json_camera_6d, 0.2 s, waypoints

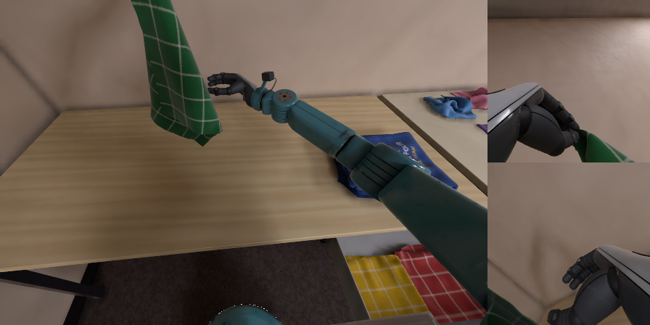R -94 -229 548, -100 5 -5, -7 -75 66, 44, tips 15 17 124, 21 76 126, 4 76 126. L -176 -368 256, 52 -9 85, -36 87 32, 0, tips 13 -42 123, 19 -54 125, 4 -53 124. Base. Head -6 49. Camera 1330, 0 -66 -75
{"right": {"position": [-0.094, -0.229, 0.548], "rotation": [0.000, -0.659, -0.752, -0.072, -0.750, 0.658], "gripper": 0.044, "thumb": [0.015, 0.017, 0.124], "index": [0.021, 0.076, 0.126], "middle": [0.004, 0.076, 0.126]}, "left": {"position": [-0.176, -0.368, 0.256], "rotation": [0.770, 0.477, -0.424, -0.364, 0.874, 0.323], "gripper": 0.000, "thumb": [0.013, -0.042, 0.123], "index": [0.019, -0.054, 0.125], "middle": [0.004, -0.053, 0.124]}, "base": [0.000, 0.000, 0.000], "head": [-0.100, 0.849]}

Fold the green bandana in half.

{"right": {"position": [-0.097, -0.215, 0.533], "rotation": [0.000, -0.659, -0.752, -0.089, -0.749, 0.657], "gripper": 0.043, "thumb": [0.015, 0.017, 0.124], "index": [0.021, 0.076, 0.126], "middle": [0.004, 0.076, 0.126]}, "left": {"position": [-0.176, -0.368, 0.256], "rotation": [0.770, 0.477, -0.423, -0.364, 0.874, 0.323], "gripper": 0.000, "thumb": [0.018, -0.064, 0.112], "index": [0.020, -0.037, 0.117], "middle": [0.005, -0.046, 0.121]}, "base": [0.000, 0.000, 0.000], "head": [-0.101, 0.849]}
